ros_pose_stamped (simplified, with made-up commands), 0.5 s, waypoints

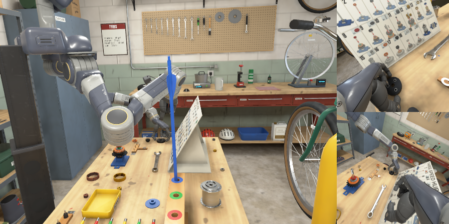R 383 -264 1098, -20 16 -97, 61 80 0, 21, tips 17 22 107, 17 72 108, 6 44 74, -10 40 66, -21 39 59. L 554 10 868, -26 -18 -95, -58 81 1, 38, tips 15 -11 114, 15 -83 115, 6 -44 74, -10 -40 66, -22 -39 60. Base. Camera -156 -1100 1393, 55 79 -26, 82 -58 -3
right_pose: {position: {x: 0.3828, y: -0.2640, z: 1.0982}, orientation: {x: -0.317, y: -0.940, z: -0.043, w: 0.121}}
right_gripper: {position: 0.0213}
right_thumb: {thumb_x: 0.0165, thumb_y: 0.0216, thumb_z: 0.1067}
right_index: {index_x: 0.0165, index_y: 0.0721, index_z: 0.1082}
right_middle: {middle_x: 0.0063, middle_y: 0.0437, middle_z: 0.0741}
right_ring: {ring_x: -0.0097, ring_y: 0.0399, ring_z: 0.0657}
right_little: {little_x: -0.0215, little_y: 0.0387, little_z: 0.0593}
left_pose: {position: {x: 0.5536, y: 0.0104, z: 0.8676}, orientation: {x: 0.304, y: -0.940, z: 0.046, w: 0.151}}
left_gripper: {position: 0.0378}
left_thumb: {thumb_x: 0.0153, thumb_y: -0.0108, thumb_z: 0.1142}
left_index: {index_x: 0.0150, index_y: -0.0833, index_z: 0.1150}
left_middle: {middle_x: 0.0062, middle_y: -0.0438, middle_z: 0.0738}
left_ring: {ring_x: -0.0098, ring_y: -0.0404, ring_z: 0.0657}
left_little: {little_x: -0.0217, little_y: -0.0393, little_z: 0.0596}
base: {forward: 0.0000, left: 0.0000, turn_left: 0.000}

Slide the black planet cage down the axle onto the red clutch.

right_pose: {position: {x: 0.3826, y: -0.2636, z: 1.0983}, orientation: {x: -0.317, y: -0.940, z: -0.043, w: 0.121}}
right_gripper: {position: 0.0208}
right_thumb: {thumb_x: 0.0165, thumb_y: 0.0217, thumb_z: 0.1067}
right_index: {index_x: 0.0165, index_y: 0.0721, index_z: 0.1081}
right_middle: {middle_x: 0.0064, middle_y: 0.0437, middle_z: 0.0742}
right_ring: {ring_x: -0.0098, ring_y: 0.0399, ring_z: 0.0657}
right_little: {little_x: -0.0208, little_y: 0.0394, little_z: 0.0591}
left_pose: {position: {x: 0.5532, y: 0.0110, z: 0.8563}, orientation: {x: 0.304, y: -0.940, z: 0.046, w: 0.150}}
left_gripper: {position: 0.0295}
left_thumb: {thumb_x: 0.0150, thumb_y: -0.0154, thumb_z: 0.1104}
left_index: {index_x: 0.0160, index_y: -0.0771, index_z: 0.1080}
left_middle: {middle_x: 0.0063, middle_y: -0.0440, middle_z: 0.0737}
left_ring: {ring_x: -0.0098, ring_y: -0.0404, ring_z: 0.0653}
left_little: {little_x: -0.0215, little_y: -0.0393, little_z: 0.0597}
base: {forward: 0.0001, left: 0.0000, turn_left: 0.000}
